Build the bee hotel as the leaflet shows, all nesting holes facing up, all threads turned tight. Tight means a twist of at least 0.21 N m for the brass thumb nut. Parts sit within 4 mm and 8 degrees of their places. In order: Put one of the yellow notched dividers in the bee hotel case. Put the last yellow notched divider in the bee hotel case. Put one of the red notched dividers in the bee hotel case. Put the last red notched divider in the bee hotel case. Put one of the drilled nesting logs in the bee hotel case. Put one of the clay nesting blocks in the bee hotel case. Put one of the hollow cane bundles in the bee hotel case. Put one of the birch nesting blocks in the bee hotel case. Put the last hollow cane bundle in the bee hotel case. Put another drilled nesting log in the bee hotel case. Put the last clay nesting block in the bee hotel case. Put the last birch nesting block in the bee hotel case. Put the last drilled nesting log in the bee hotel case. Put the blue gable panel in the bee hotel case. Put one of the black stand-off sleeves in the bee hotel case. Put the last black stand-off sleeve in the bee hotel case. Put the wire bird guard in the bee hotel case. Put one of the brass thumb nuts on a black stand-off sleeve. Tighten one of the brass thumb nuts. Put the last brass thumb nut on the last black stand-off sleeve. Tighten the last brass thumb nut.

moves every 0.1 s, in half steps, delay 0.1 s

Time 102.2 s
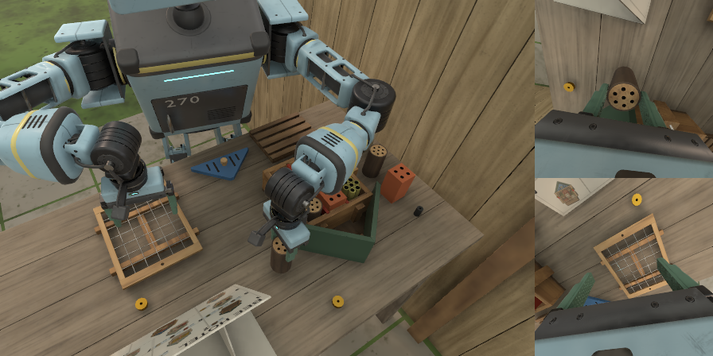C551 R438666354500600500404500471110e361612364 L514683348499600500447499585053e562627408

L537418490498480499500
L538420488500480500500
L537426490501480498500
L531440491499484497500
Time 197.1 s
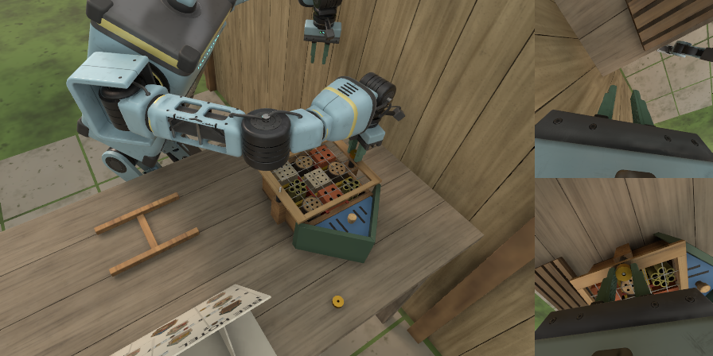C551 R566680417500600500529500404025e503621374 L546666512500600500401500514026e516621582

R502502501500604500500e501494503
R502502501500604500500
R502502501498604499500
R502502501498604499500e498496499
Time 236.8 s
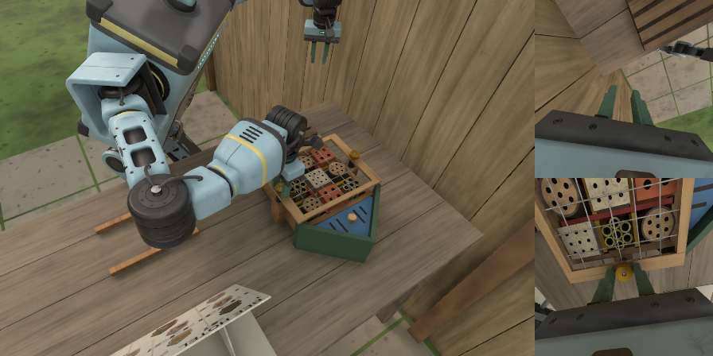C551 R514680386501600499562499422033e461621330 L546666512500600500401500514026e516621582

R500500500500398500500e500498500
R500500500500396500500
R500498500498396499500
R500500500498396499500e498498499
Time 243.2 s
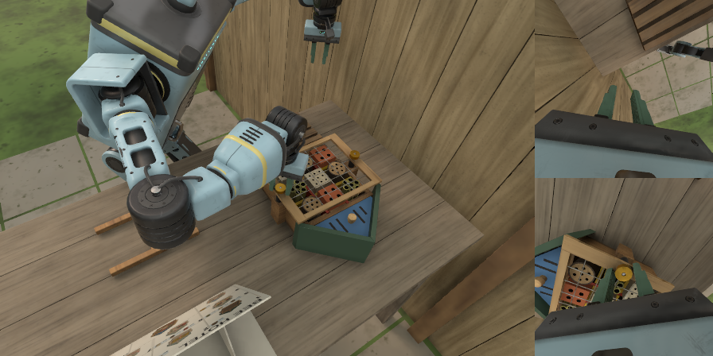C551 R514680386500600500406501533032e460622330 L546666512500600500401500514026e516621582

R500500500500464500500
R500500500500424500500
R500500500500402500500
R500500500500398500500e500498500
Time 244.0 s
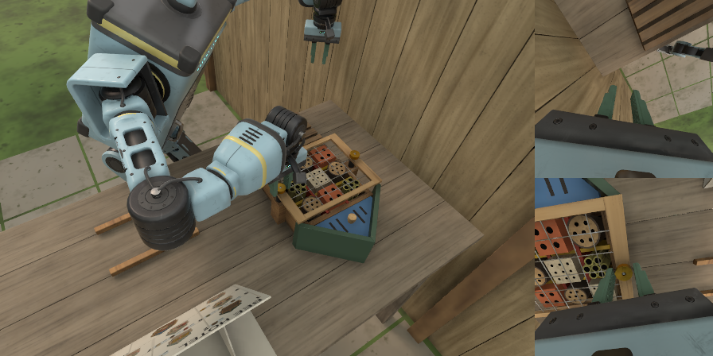C551 R513680386501600500426500433032e460623330 L546666512500600500401500514026e516621582

R500500500499396502500
R500500500499396502500e503498502
R500500500500398500500
R500500500500398500500
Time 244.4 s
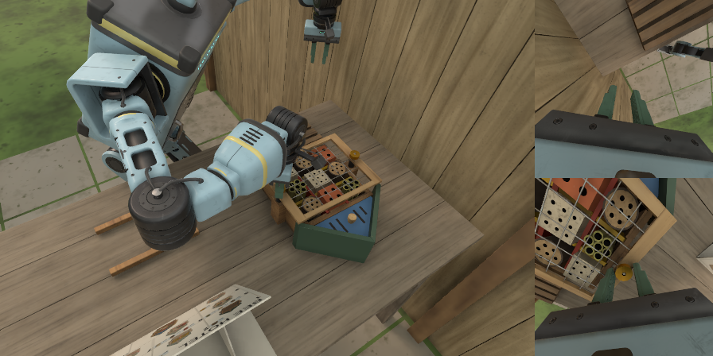C551 R513680386500600500495500400032e461622330 L546666512500600500401500514026e516621582

R500502500500396500500e502502501
R502500501500396500500
R500500500500396500500
R500498500500396500500e498496499
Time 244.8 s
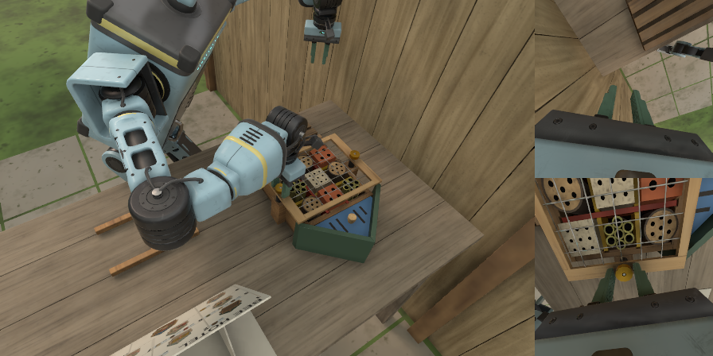C551 R514680386500600500567500426032e461623330 L546666512500600500401500514026e516621582

R498500499500396500500
R500500500500396500500
R500500500500398500500
R500500500500398500500e500500500
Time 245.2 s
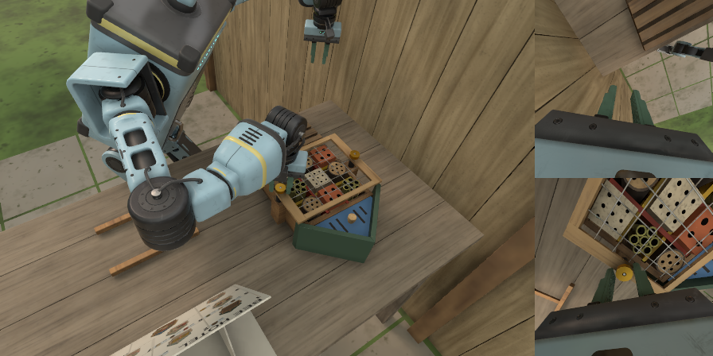C551 R513680386500600500600500495032e460623330 L546666512500600500401500514026e516621582

R500500500500396500500
R500500500500396500500e500498500
R500500500498398499500
R500500500498396499500
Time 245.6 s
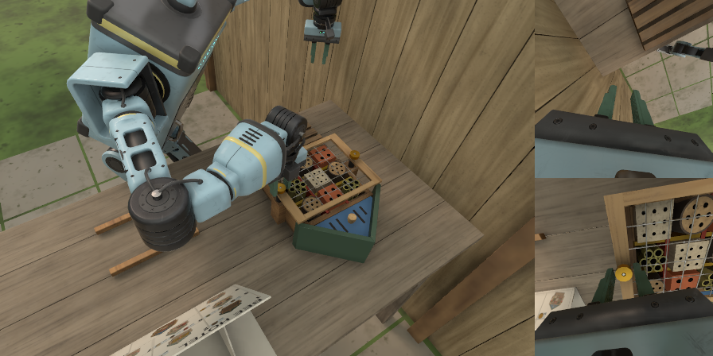C551 R513680386500600500575500567032e460623330 L546666512500600500401500514026e516621582

R500502500500396500500e498500499
R500500500500396500500
R500498500500396500500
R500500500499400502500e502496501
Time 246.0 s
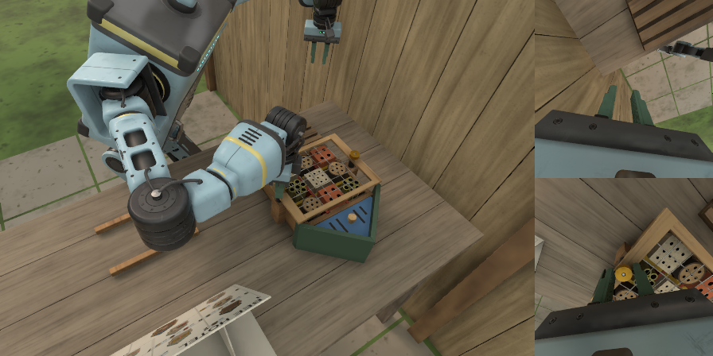C551 R514680386501600500506500600032e460623330 L546666512500600500401500514026e516621582

R501502498500432500500
R500500500500474500500
hold
R500500500500500500489
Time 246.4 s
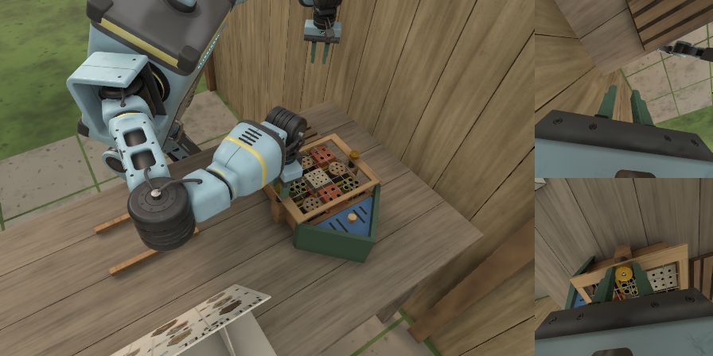C551 R513680386501600500457501590032e460623330 L546666512500600500401500514026e516621582

hold
R500500500
hold
R500500500500502500500
R500500500500534500494
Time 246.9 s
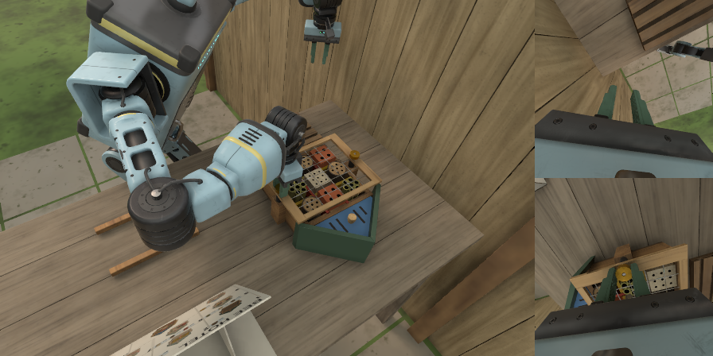C551 R514680386501600500457501590025e460623330 L546666512500600500401500514026e516621582

R500500500500578500500
R500500500500598500500
R500500500500602500500e502496501
R500500500500604500500
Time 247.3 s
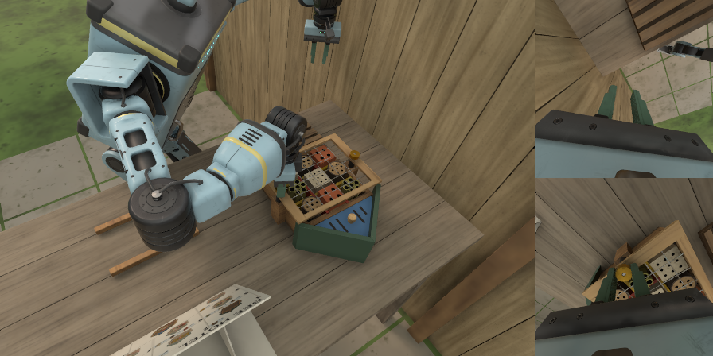C551 R513680386501600499494501600025e460624330 L546666512500600500401500514026e516621582

R500500500500604500500
R500500500500604500500e500498500
R500500500500604500500
R500500500500604500500
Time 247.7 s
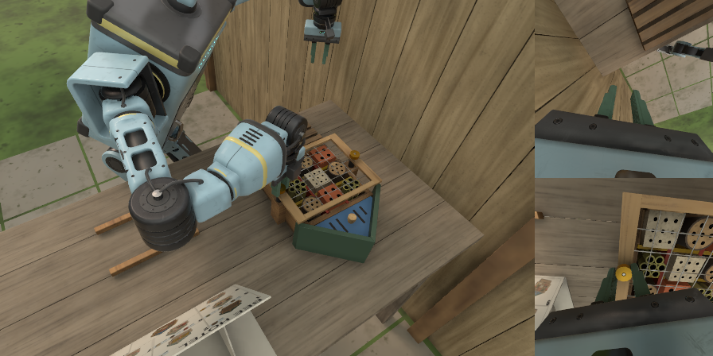C551 R514680386500600499573500569025e461623330 L546666512500600500401500514026e516621582

R500500500500604500500e500496500
R500500500500604500500
R500500500498604499500
R500500500498604499500
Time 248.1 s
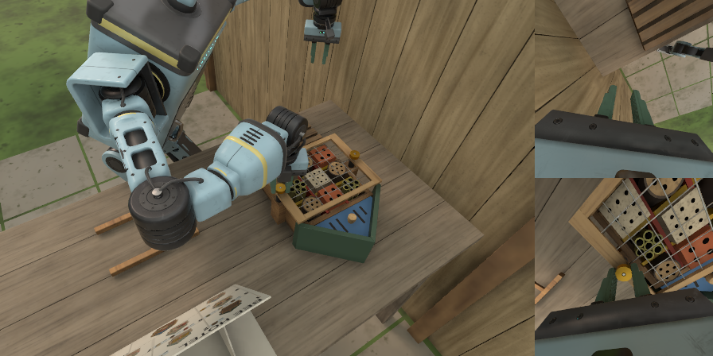C551 R514680386500600500600500497025e461623330 L546666512500600500401500514026e516621582

R500500500500602500500e500496500
R500500500501604498500
R500500500501604498500
R499500502500604500500e500498500
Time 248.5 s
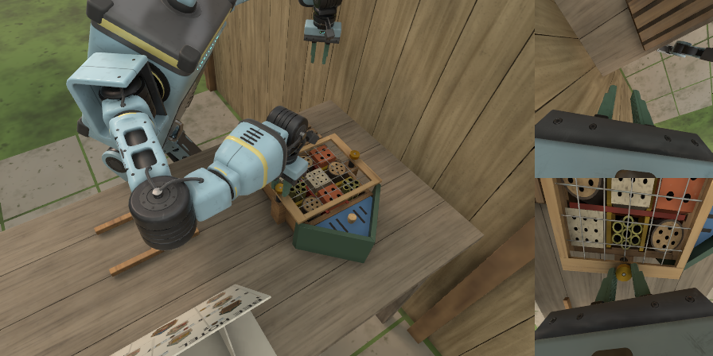C551 R514680386500600499569500427025e461623330 L546666512500600500401500514026e516621582

R499500502500604500500
R499500502500604500500
R499500502500604500500e500496500
R499500502500604500500
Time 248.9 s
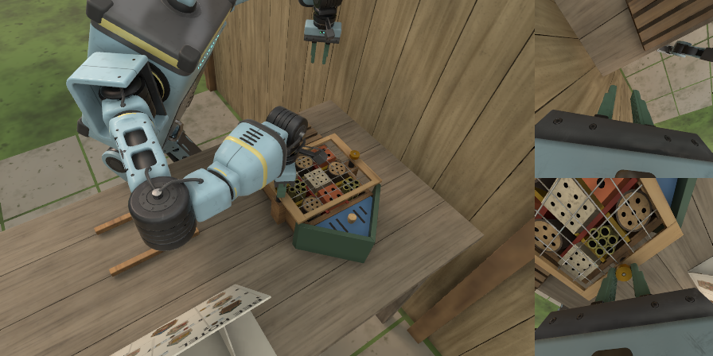C551 R514680386500600500507500400025e461623330 L546666512500600500401500514026e516621582

R499500502500604500500
R499500502500602500500
R499500502500602500500e498496499
R499500502500604500500
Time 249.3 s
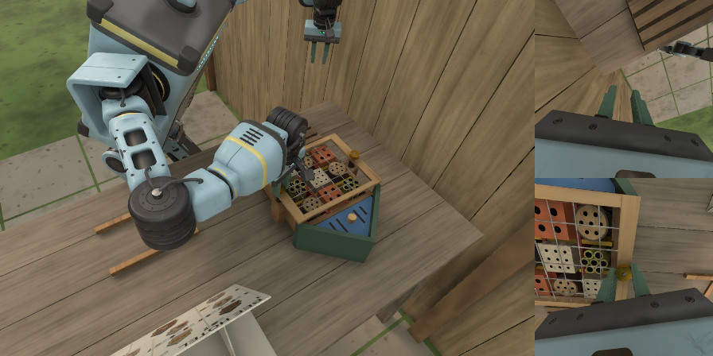C551 R514680386500600500428500431025e461623330 L546666512500600500401500514026e516621582

R499500502500604500500
R499500502500604500500e500496500
R499500502500600500500
R499500502500568500500
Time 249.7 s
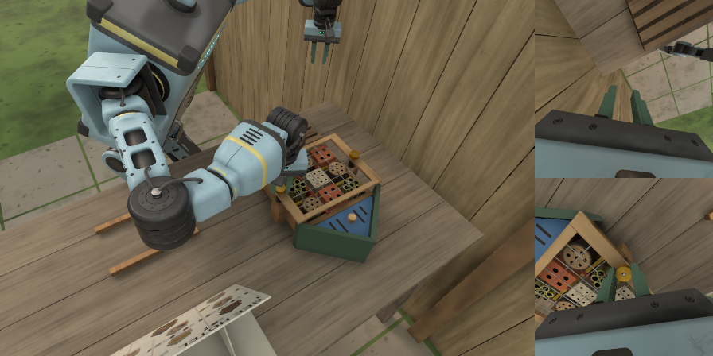C551 R514680386500600500400500502025e460622330 L546666512500600500401500514026e516621582

R499500502500528500500
hold
hold
R499500502500498500510
